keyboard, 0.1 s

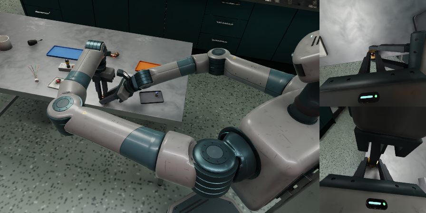R -216 761 764, -75 64 14, 18 0 98, 40. L -220 745 766, 0 100 0, 98 0 -19, 17. Camera 784, 6 72 69, 100 -8 0

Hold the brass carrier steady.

R> z14 L> z17
